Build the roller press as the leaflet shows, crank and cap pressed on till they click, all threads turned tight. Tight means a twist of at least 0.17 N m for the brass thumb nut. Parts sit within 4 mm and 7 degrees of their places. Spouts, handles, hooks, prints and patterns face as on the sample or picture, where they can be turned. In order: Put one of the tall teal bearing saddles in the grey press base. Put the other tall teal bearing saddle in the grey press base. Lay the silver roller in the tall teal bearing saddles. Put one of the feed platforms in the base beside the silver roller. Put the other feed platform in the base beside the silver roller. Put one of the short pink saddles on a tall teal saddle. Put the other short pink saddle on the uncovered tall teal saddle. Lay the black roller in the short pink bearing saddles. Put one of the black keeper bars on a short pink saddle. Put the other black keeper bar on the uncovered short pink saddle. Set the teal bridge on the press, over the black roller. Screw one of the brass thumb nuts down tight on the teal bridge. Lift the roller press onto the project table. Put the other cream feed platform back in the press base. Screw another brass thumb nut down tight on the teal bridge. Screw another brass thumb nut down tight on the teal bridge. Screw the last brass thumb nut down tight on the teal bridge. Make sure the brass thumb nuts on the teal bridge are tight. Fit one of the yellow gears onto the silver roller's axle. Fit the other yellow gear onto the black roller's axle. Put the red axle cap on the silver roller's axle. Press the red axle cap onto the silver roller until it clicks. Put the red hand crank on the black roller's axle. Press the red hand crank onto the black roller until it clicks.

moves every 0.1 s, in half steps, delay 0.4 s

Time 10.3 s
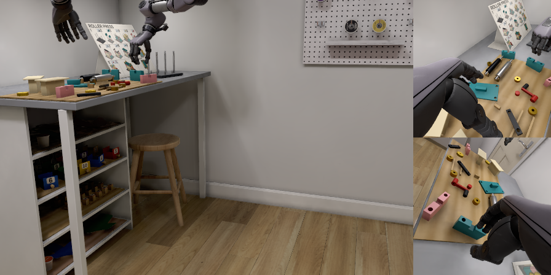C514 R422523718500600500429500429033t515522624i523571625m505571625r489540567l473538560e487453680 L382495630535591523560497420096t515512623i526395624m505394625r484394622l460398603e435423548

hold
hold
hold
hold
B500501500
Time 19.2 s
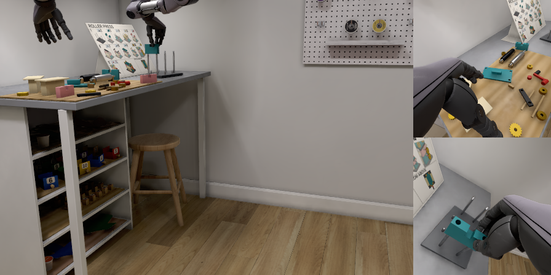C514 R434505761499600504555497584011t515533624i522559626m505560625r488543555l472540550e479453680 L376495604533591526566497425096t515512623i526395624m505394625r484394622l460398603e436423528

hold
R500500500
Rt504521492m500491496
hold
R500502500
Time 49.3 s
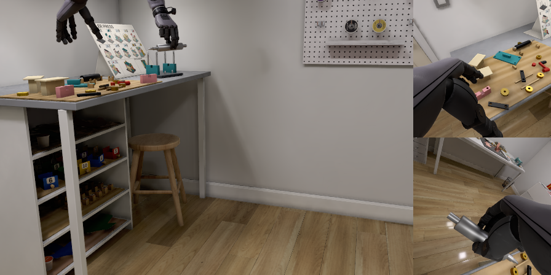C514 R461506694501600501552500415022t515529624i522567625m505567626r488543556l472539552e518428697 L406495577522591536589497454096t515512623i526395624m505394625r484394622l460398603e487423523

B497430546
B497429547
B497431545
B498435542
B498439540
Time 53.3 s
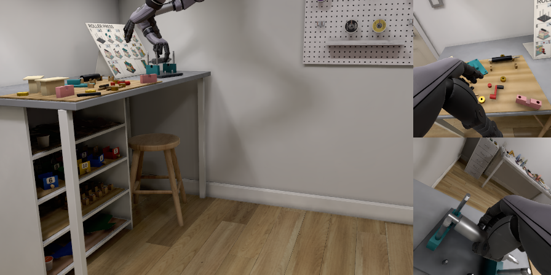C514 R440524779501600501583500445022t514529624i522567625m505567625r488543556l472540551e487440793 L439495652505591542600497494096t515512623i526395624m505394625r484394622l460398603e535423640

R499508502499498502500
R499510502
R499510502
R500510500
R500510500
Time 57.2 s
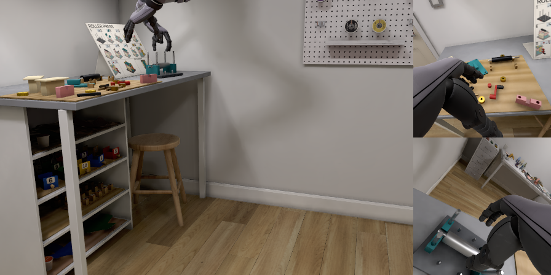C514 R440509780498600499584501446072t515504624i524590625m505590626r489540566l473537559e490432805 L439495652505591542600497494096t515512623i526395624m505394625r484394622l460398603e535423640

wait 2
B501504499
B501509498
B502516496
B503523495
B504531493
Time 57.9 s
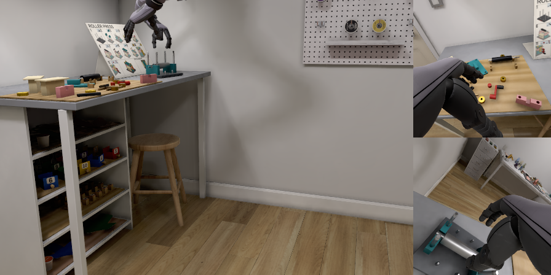C514 R440507780499600499584500446072t515504624i524590625m505590626r489540566l473537559e490430808 L439495652505591542600497494096t515512623i526395624m505394625r484394622l460398603e535423640

B505537492
B506543491
B507549489
B508553488
R500500500 B509557487
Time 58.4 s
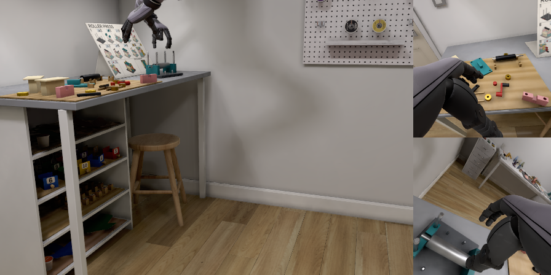C514 R441507770499600499583500445072t515504624i524590625m505590626r489540566l473537559e491430798 L438495643506591542600497493096t515512623i526395624m505394625r484394622l460398603e535423629

B509561486
B510565485
B510568485
B510570484
B511572484
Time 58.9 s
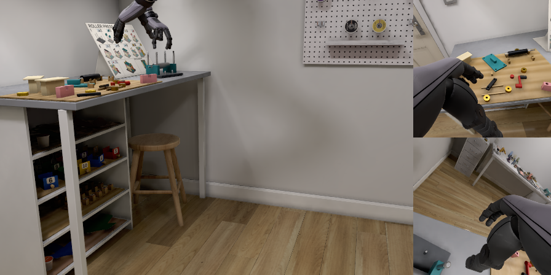C514 R444507744498600499581500441072t515504624i524590625m505590626r489540566l473537559e495430770 L435495617507591541599497489096t515512623i526395624m505394625r484394622l460398603e531423599

B511573483
B511572484
B510571484
B510570484
B510568485
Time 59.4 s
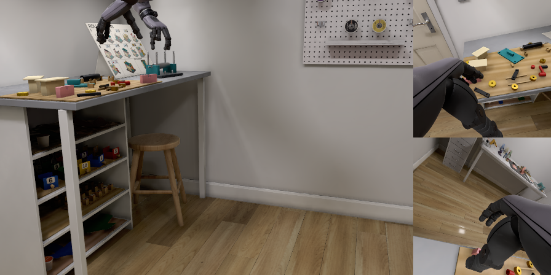C514 R446507708498600499577500437072t515504624i524590625m505590626r489540566l473537559e499429731 L430495581510591541598497483096t515512623i526395624m505394625r484394622l460398603e525423559

B510564486
B509561486
B508558486
B508553488
B507547490
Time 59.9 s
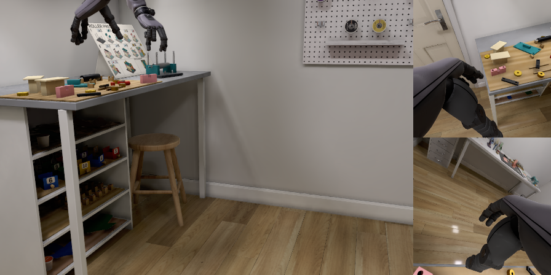C514 R446507671498600499573500432072t515504624i524590625m505590626r489540566l473537559e500429691 L423495545512591540597497477096t515512623i526395624m505394625r484394622l460398603e516423517

B506542491
B505536492
B504530493
B503523495
B502516496
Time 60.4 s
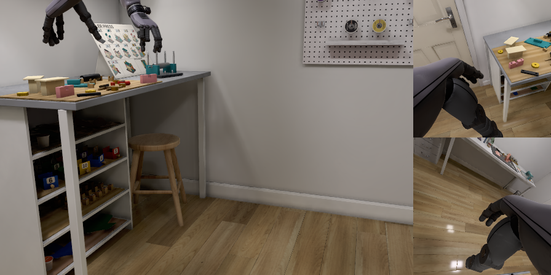C514 R444507642498600499570500429072t515504624i524590625m505590626r489540566l473537559e499430659 L415495518514591540596497472096t515512623i526395624m505394625r484394622l460398603e507423485

B501509498
hold
hold
hold
hold
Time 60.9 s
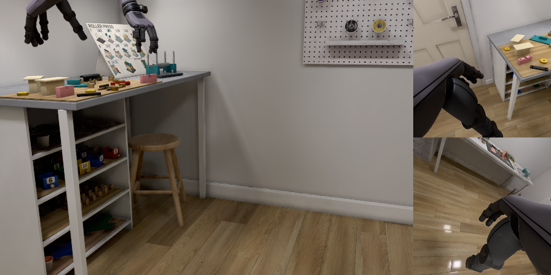C514 R443507627498600499568500427072t515504624i524590625m505590626r489540566l473537559e499430643 L411495504515591539595497470096t515512623i526395624m505394625r484394622l460398603e502423469

hold
R478500500500512500500
R452502498497528501500
R420506499497544501500
R403508497496556500500
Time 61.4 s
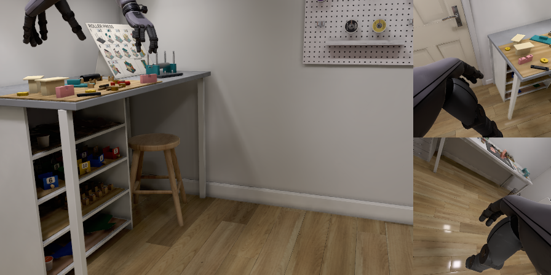C514 R443507627498600499568500427072t515504624i524590625m505590626r489540566l473537559e499430643 L411495503515591539595497470096t515512623i526395624m505394625r484394622l460398603e502423468

R394512494495560502500
R393514496495562502500
R395514495495562502500
R394512497495560502500
R393512496496560503500
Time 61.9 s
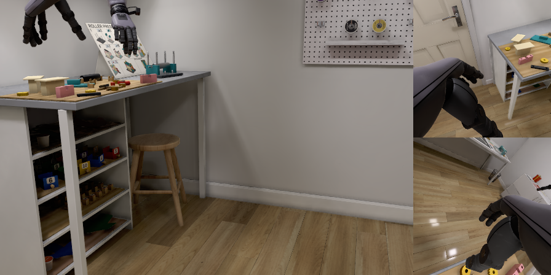C514 R425508626498600497539499408072t515504624i524590625m505591626r489540566l473537559e490432648 L411495503515591539595497470096t515512623i526395624m505394625r484394622l460398603e502423468

R393514496496562503500
R394514494495562502500
R394514494496562503500
R395514495497562501500
R394514494497562501500
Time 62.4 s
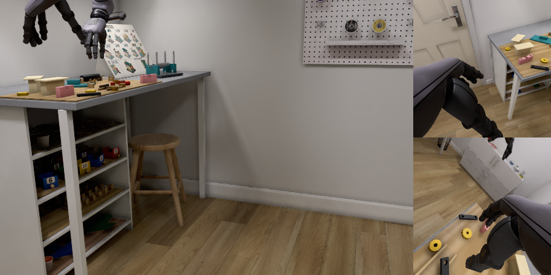C514 R396512625495600495483494402072t515504624i524590625m505591626r489540566l473537559e477440645 L411495503515591539595497470096t515512623i526395624m505394625r484394622l460398603e502423468

R393514496496562503500
R395514495496560503500
R402512494499558502500
R413512495499550502500
R428512496499542502500
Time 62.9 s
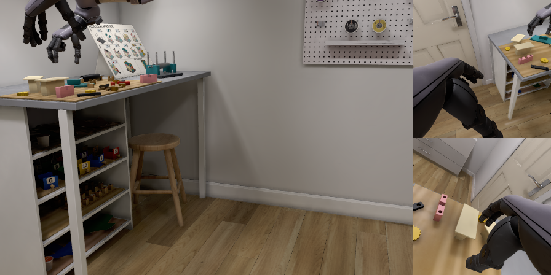C514 R368516623492600494432490427072t515504624i524590625m505591626r489540566l473537559e464450632 L411495503515591539595497470096t515512623i526395624m505394625r484394622l460398603e502423468

R444510497500534500500
R462508497502524501500
R475506497502514501500
R487504498502508501500
R496502500
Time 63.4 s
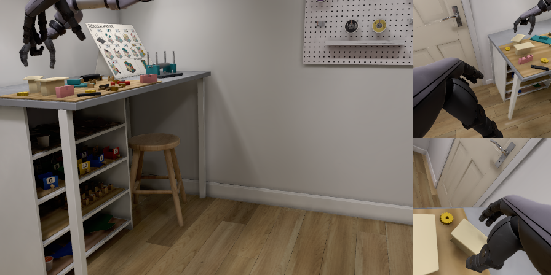C514 R344519622489599495407488465072t515504624i524590625m505591626r489540566l473537559e448454617 L411495503515591539595497470096t515512623i526395624m505394625r484394622l460398603e502423468

R501502498500500500500
hold
hold
hold
hold
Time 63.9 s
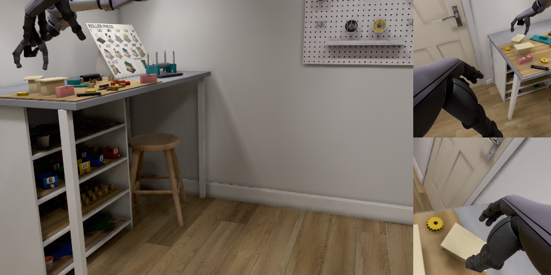C514 R339520622488599497404488475072t515504624i524590625m505591626r489540566l473537559e443455612 L411495503515591539595497470096t515512623i526395624m505394625r484394622l460398603e502423468

R501500503
hold
R501500503
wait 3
R500516500
R500532500
R498538499
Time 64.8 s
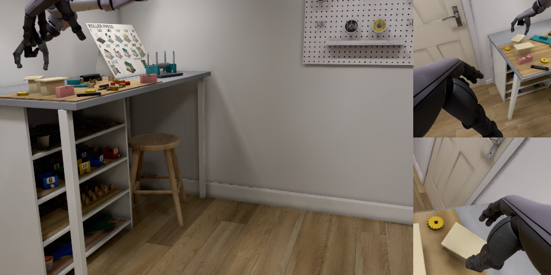C514 R340520622488599497404488475072t515504624i524590625m505591626r489540566l473537559e443455612 L411495503515591539595497470096t515512623i526395624m505394625r484394622l460398603e502423468

R498536499t500502500i500499500m500498500
R500530500t500505500i500495500m500495500
R500518500
R500510500t500504500i500495500m500495500
Rt500504500i500495500m500495500
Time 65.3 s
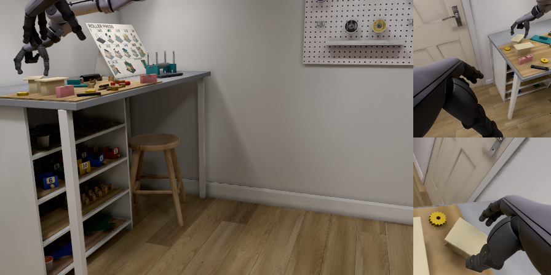C514 R339527622489599497404488475072t515504624i524590625m505590626r489540566l473537559e441454612 L411495503515591539595497470096t515512623i526395624m505394625r484394622l460398603e502423468

Rt500504500i500495500m500495500
Rt500504500i500495500m500495500
Rt500499500i500495500m500494500
Rt500504500i500499500m500498499
Rt501512499i500497499m500497498r500500498l500501498
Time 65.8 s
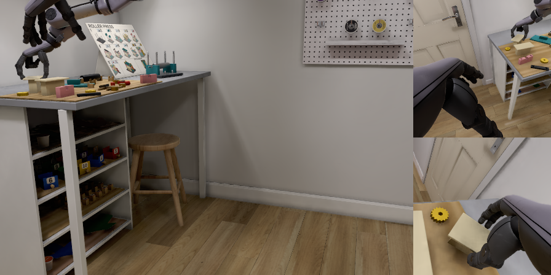C514 R339530622488599497404488475058t515510624i524583625m505583626r489540566l473537559e439454612 L411495503515591539595497470096t515512623i526395624m505394625r484394622l460398603e502423468

Rt501520498i500495499m500495498r500500497l500500497
R500496500i499493500m500492499r500500497
R500480500t501518498i499490500m500490499r500500497l500500498
R500462500t501517498i499489499m500489498r500500497l500500498
R500438500r500500497l500500498
R502422501r500501497l500500498
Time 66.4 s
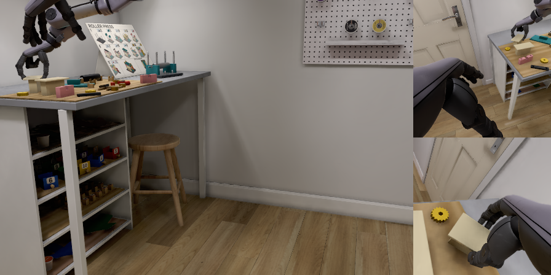C514 R339530622488599497404488475053t515513624i524581625m505581625r489540564l473538558e439454612 L411495503515591539595497470096t515512623i526395624m505394625r484394622l460398603e502423468

R511416505500502500500t501515497i499490498m500490498r500501497l500501498
R520418510500504500500
R530428512500504500500t501514498i499490499m500490498r500501498l500501498
R533438514500504500500
R530452512
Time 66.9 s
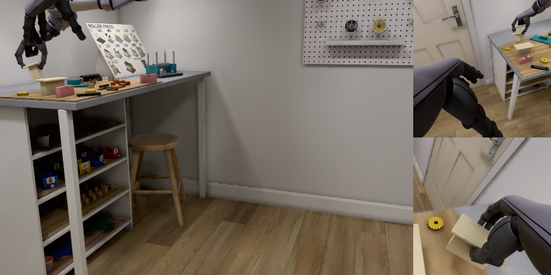C514 R340518622488599497404488475043t515518624i523577625m505577625r489540559l473538554e444455612 L411495503515591539595497470096t515512623i526395624m505394625r484394622l460398603e502423468

R523460511500502500500t501515498r500501499l500501499
R518474509
R513488506
R507496504
hold
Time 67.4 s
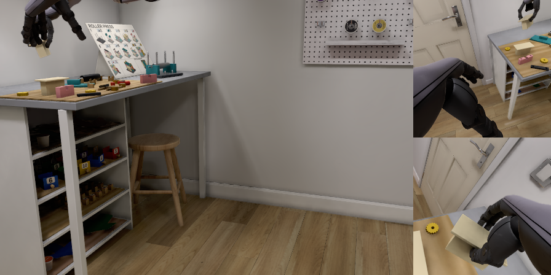C514 R347499625488599498403488478043t515518624i523576625m505576625r488542556l473539552e454454616 L411495503515591539595497470096t515512623i526395624m505394625r484394622l460398603e502423468

hold
hold
R498500499500502500500 B501498497
B503491490
R499498502 B506482479
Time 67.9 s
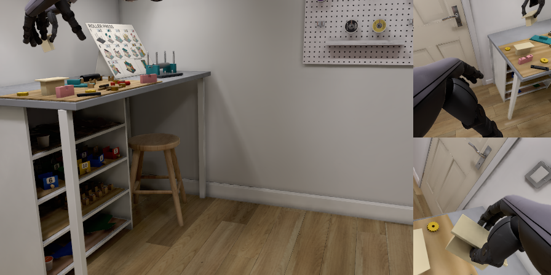C514 R350496627488599498403488478043t515518624i523576625m505576625r488543555l472540551e457454618 L411495503515591539595497470096t515512623i526395624m505394625r484394622l460398603e502423468

B509473467
B511464456
B513457447
B515450438
B516444431
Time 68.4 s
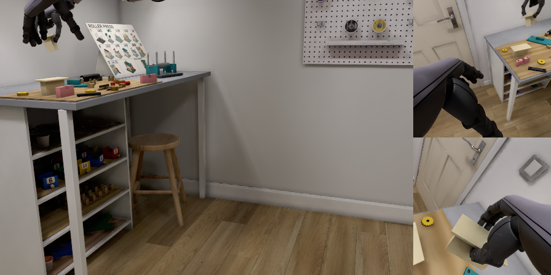C514 R352496636488599498402488484043t515518624i523576625m505576625r488543555l472540551e458454621 L408495510517591539594497466096t515512623i526395624m505394625r484394622l460398603e498423470

B517440427
B518437424
B518435420
B518436422
B517437424
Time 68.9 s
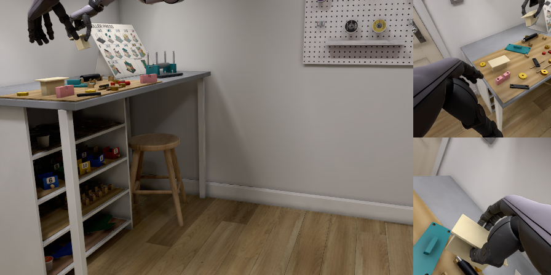C514 R370496684488599501401488505043t515518624i523576625m505576625r488543555l472540551e469454644 L396495548525591534584497446096t515512623i526395624m505394625r484394622l460398603e477423488

B517441427
B516445432
B514450438
B512457448
B511465457
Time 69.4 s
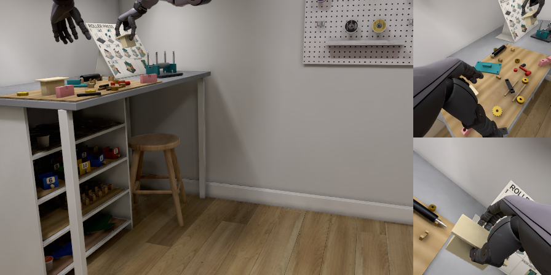C514 R408496738488599504407488534043t515518624i523576625m505576625r488543555l472540551e492454671 L394495601534591525565497424096t515512623i526395624m505394625r484394622l460398603e455423520

B509473466
B506482477
B503492489
hold
hold
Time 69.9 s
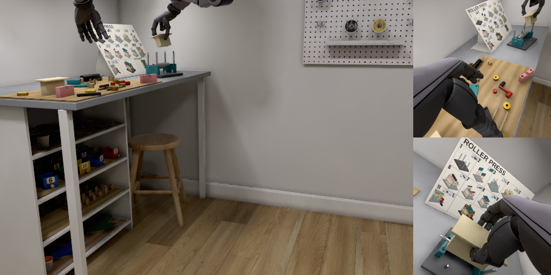C514 R444496768490599507415488552043t515518624i523576625m505576625r488543555l472540551e514454686 L402495637538591518548497413096t515512623i526395624m505394625r484394622l460398603e444423547

hold
hold
R500516500
R500536500
R500556500
